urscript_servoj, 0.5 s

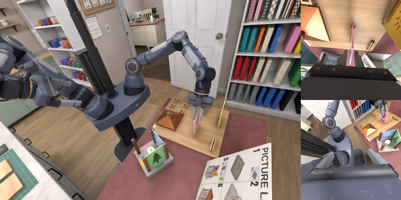R joints -9 -15 -25 103 20 104 96, 256 -239 402, -10 74 -66, 94 -15 -31, 110. L joints 35 58 55 81 -45 57 -52, 578 148 114, 12 -47 -88, 97 25 0, 22. Torso joints 580. Base. Camera 815 -276 663, -63 45 -63, 69 70 -18
servoj([-0.1539, -0.2584, -0.4294, 1.7892, 0.3487, 1.8065, 1.6827]) # right
rq_move(0) # right
servoj([0.6112, 1.0138, 0.9647, 1.4163, -0.7837, 0.9933, -0.9082]) # left
rq_move(203) # left
set_torso([0.580])
set_base([0.000, 0.000, 0.0000])

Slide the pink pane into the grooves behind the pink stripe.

servoj([0.6052, 1.0301, 0.9510, 1.4133, -0.7916, 0.9784, -0.9086]) # left
rq_move(254) # left
set_base([0.000, 0.000, 0.0002])
